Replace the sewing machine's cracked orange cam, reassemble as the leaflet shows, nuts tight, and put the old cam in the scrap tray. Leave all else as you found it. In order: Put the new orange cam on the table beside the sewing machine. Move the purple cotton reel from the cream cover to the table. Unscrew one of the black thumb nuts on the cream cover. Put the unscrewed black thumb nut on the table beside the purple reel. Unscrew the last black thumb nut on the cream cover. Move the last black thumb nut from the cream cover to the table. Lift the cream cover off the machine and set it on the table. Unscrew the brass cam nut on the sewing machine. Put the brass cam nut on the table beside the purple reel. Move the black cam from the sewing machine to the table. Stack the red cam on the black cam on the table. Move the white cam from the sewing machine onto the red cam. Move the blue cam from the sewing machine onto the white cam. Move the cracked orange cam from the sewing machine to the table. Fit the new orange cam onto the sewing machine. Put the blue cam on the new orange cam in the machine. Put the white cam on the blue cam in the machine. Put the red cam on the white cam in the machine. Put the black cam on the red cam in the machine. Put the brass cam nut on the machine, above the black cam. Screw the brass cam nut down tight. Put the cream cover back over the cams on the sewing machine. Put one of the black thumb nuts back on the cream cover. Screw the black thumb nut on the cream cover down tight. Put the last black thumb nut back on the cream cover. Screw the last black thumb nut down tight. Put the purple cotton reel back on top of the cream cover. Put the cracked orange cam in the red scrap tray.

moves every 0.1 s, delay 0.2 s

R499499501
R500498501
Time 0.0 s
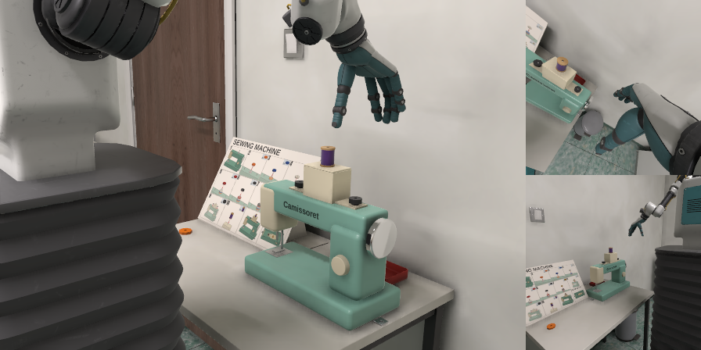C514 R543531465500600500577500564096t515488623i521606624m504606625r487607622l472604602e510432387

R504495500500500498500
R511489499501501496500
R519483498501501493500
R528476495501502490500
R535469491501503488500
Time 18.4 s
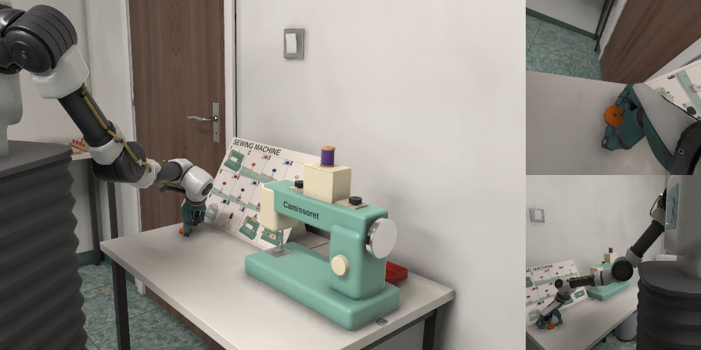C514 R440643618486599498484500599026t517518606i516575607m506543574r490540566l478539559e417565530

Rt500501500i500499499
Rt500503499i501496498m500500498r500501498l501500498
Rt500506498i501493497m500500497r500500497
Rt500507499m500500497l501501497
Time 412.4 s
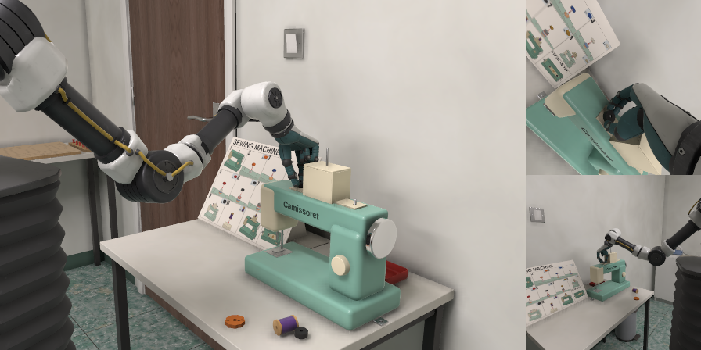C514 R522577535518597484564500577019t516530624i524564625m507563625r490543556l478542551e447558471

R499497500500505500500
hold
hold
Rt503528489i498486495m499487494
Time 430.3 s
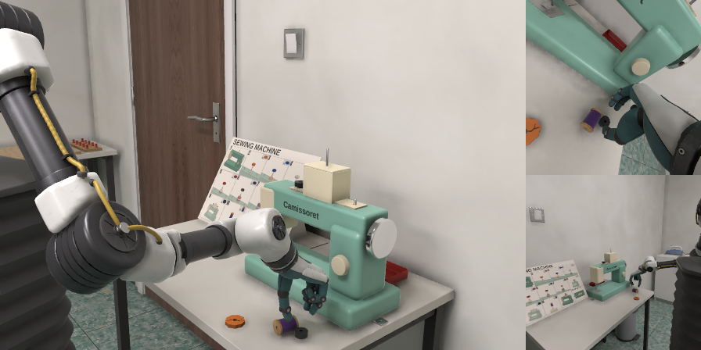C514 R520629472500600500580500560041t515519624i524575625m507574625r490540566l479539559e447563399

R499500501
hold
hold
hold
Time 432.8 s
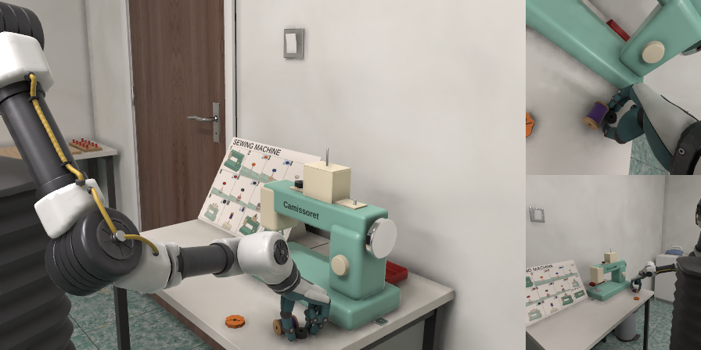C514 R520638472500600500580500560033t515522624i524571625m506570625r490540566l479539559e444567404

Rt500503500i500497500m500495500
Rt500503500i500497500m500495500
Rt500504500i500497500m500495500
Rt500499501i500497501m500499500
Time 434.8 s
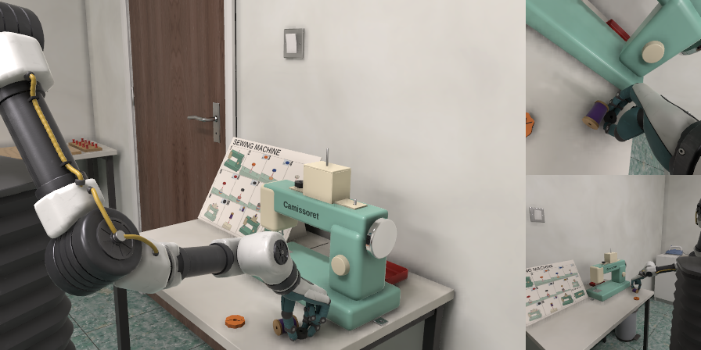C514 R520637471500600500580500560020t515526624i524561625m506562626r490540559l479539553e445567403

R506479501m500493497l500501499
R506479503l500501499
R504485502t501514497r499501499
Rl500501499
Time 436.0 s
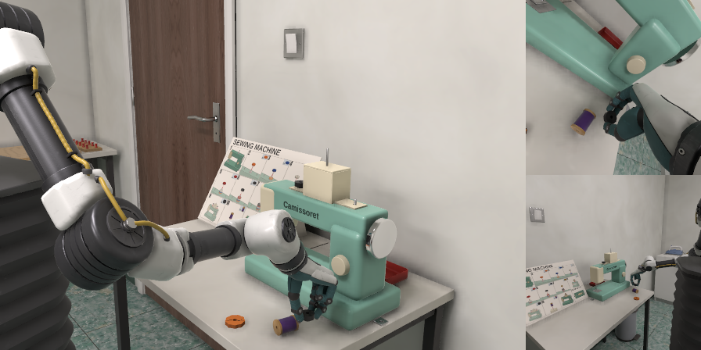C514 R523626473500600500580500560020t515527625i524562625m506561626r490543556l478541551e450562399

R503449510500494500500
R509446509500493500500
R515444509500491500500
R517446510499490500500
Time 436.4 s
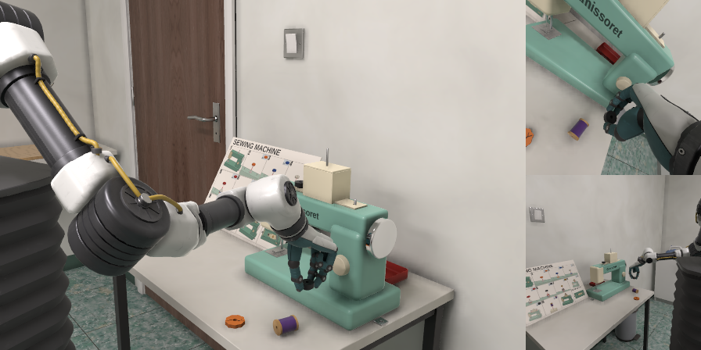C514 R524607476501600500575499566020t515527624i524562625m506561626r490543556l478541551e460550394

R519447513499490500500
R521448516500490500500
R525451520500489500500
R526454524500489500500
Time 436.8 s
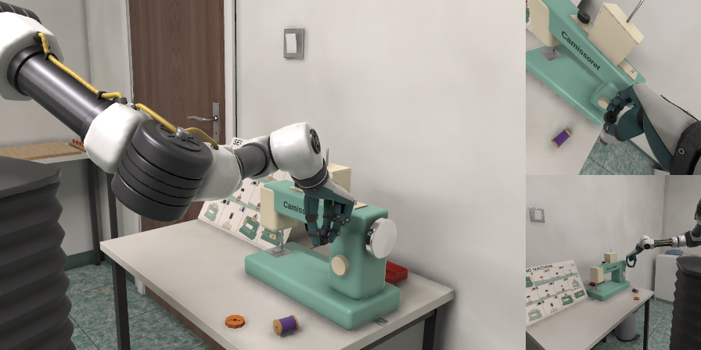C514 R532586481501600499565500576020t515527624i524562625m506561626r490543556l478541551e472534395

R524462528500490500500
R523470529500492499500
R521478531500493499500
R519485533500494499500
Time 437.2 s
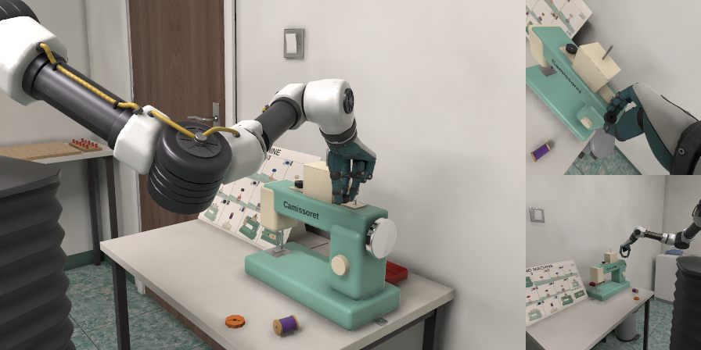C514 R543570492501600500553500585020t515527624i524562625m506561626r490543556l478541551e476541416

R514497528500495499500t500515496m500493497
R506510516
R501516505
R499514499
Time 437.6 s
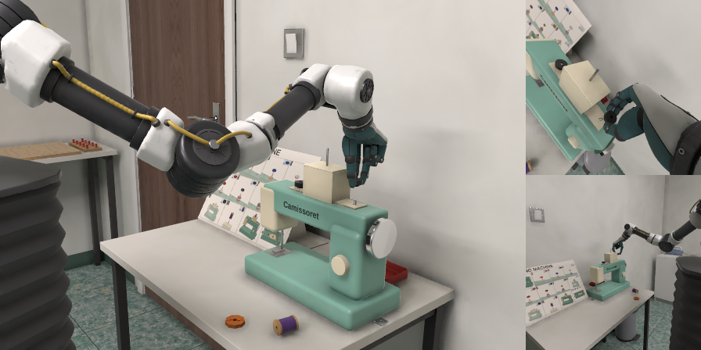C514 R549569503501600500547500588020t515527624i524562625m506561626r490543556l478541551e476543437

R499509499
R499503500
hold
hold
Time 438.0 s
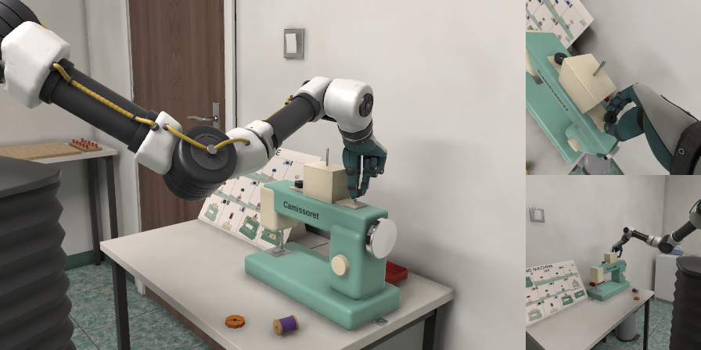C514 R550574503501600500547500588020t514527624i524562625m506562626r490543556l478541551e475545437

hold
hold
hold
R498498498
hold
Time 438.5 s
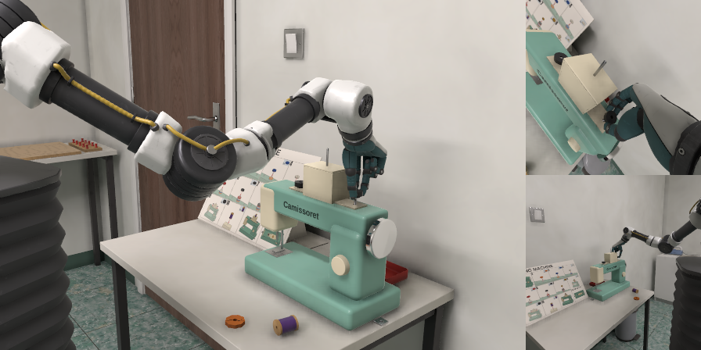C514 R550574503501600500547499588020t514527624i524562625m506562626r490543556l478541551e475545437

R498497498
hold
hold
hold
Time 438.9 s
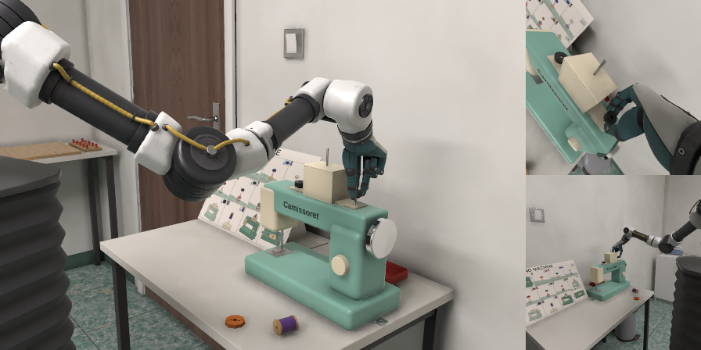C514 R550574502502600500547499588020t514527624i524562625m506562626r490543556l478541551e475545436

R497500501
R496502501
R497503501
R498503500
R498504500
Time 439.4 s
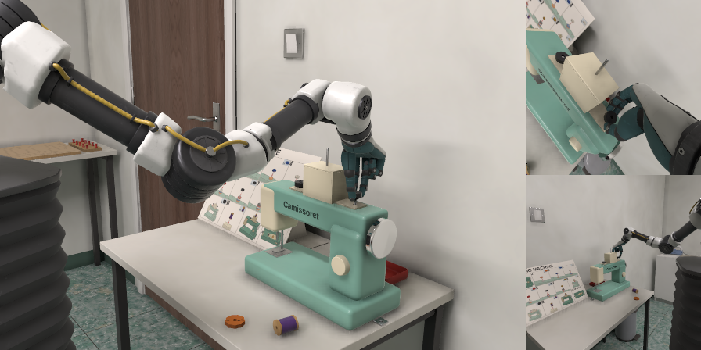C514 R549575503501600500547499588020t514527624i523561625m506561626r490543556l478541551e474545436

R498505500
hold
R498499500
hold
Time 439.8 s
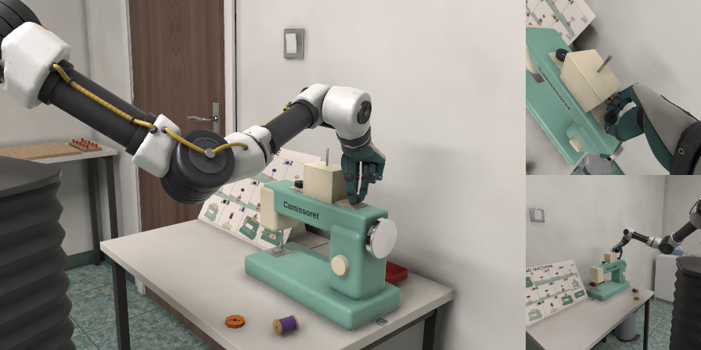C514 R549577503502600500547499588020t513527624i523561625m506562626r490543556l478541551e474546437

hold
Rt501507499i499496499m500496499
Rt501500500i500500501m500499500
Rt500498500i500502500m500502500
R498499499t500496500i500504500m500504500
Rt501491499i500513499m500512499r500499502l500499501
Rt501487500i500517500m500519499r500497503l500498505
Rt501492500i500513500m500514500r500498506
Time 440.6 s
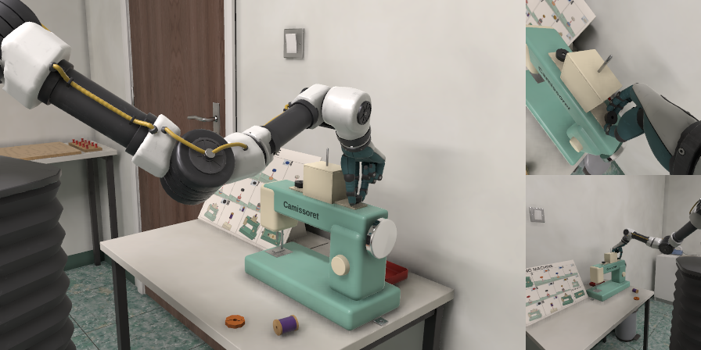C514 R549577503501600500547500588026t513523625i523564626m506565626r490543556l478541551e474546437

Rm500506500r500499504
Rt501500500r500500503
Rr500500502l501500502
Rr500500502
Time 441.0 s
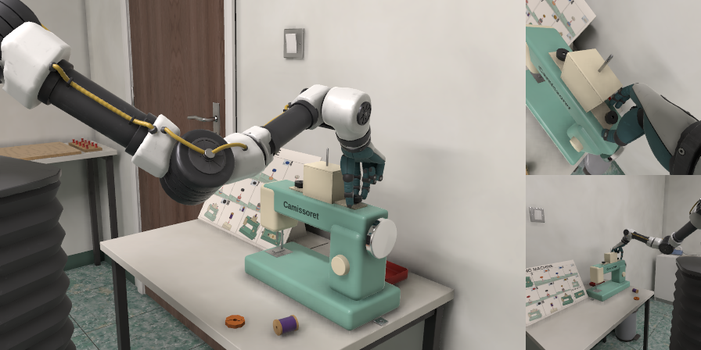C514 R549577503501600500547499588051t514514624i523579626m506580625r490540562l478539556e474546437

Rr500500502
Rr500500502l500500502
Rr500500502
R503498501r500500502l500500502
R510498503500500501500
R510498506500500502500
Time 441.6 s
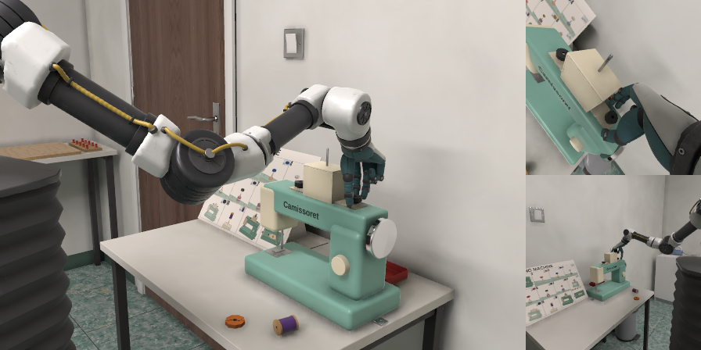C514 R550577503501600500547499588051t515514624i523579626m506580625r490540565l478539559e474546437

R504498508
R497497508
R492497508
R491498509t502504500
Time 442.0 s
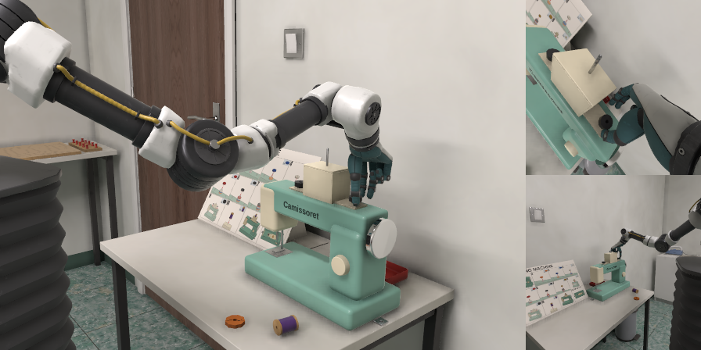C514 R552577506499600499547501588054t514511624i523579626m506580625r490540566l478539560e475543444

R492498511t503506500
R496498513t504508500
R500498514t504511500
R505498513t502513500
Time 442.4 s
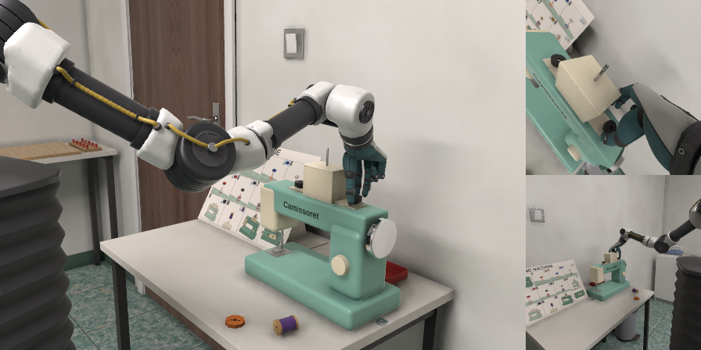C514 R550577509499600499547501588058t515506624i523579626m506580625r490540566l478539560e474544446

R509498509t499515500
R511498503t495514499
R512498497t493508499
R510497492t491504499
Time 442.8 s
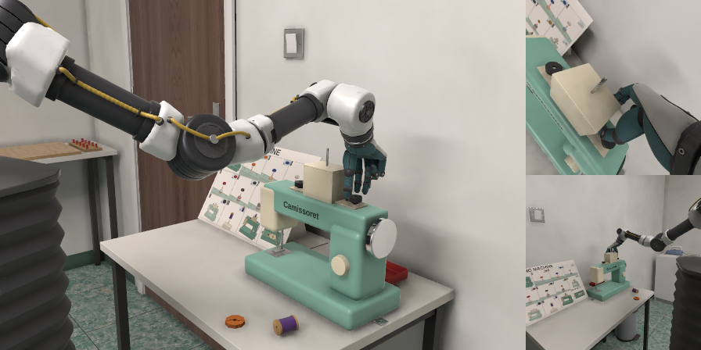C514 R553577513499600500547501588047t522518625i523579626m506580625r490540566l478539560e474540453

R506498488t493498500
R501498486t495494500
R496499486t497491501
R491499489t500488501
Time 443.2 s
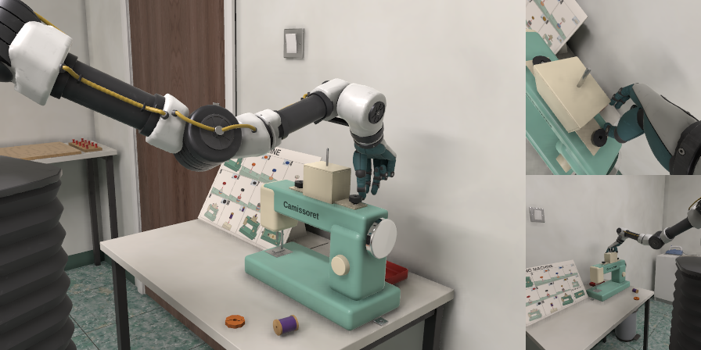C514 R557577510500600500547500588039t512526623i523579626m506580625r490540566l478539560e476538452

R488499492t502486501
R485499497t505487501
R485499502t506490501
R486499506t508495501
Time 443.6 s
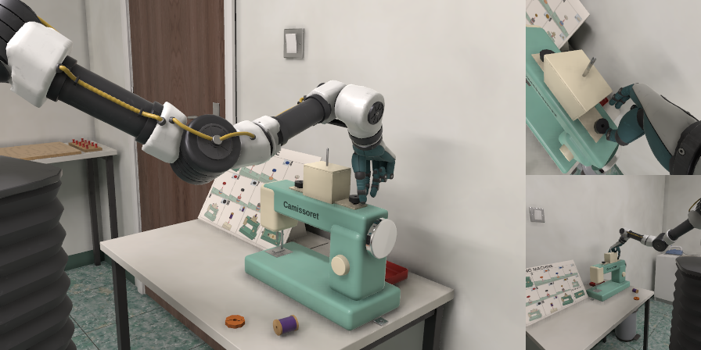C514 R554577506500600500547500588051t508513623i523579626m506580625r490540566l478539560e475542446

R490498510t508500501
R496498512t506504501
R501498512t504506500
R505499509t501508500
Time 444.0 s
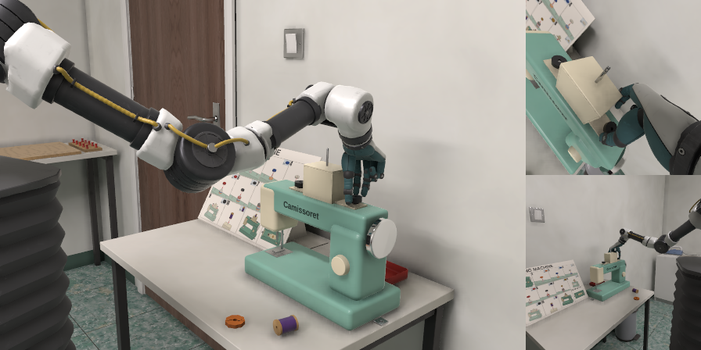C514 R550577510499600500547501588059t518506625i523579626m506580625r490540566l478539560e474544447

R508498506t498510500
R510498502t495511500
R511498497t493509499
R511498491t490507499
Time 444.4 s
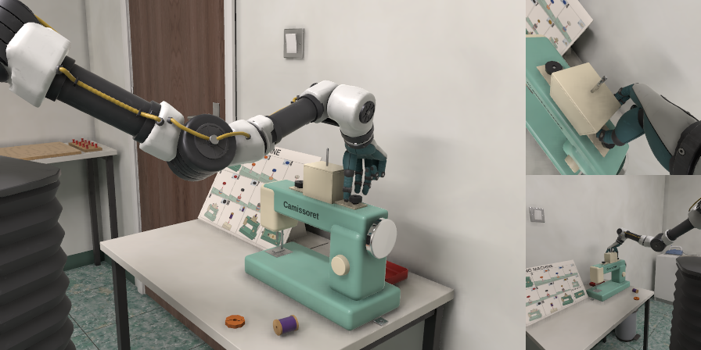C514 R552577513499600500548500588052t524512625i523579626m506580625r490540566l478539560e474540453

R508498487t489502499
R503499484t489497500
R497500484t491492501
R492500486t494488501
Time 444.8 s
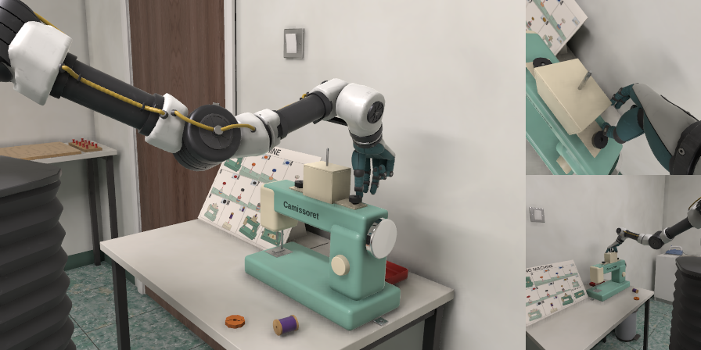C514 R556577511500600500548500588039t515526623i523579626m506580625r490540566l478539560e476538452

R488500490t499486501
R485499496t503487501
R485498501t505491501
R487498506t508495501
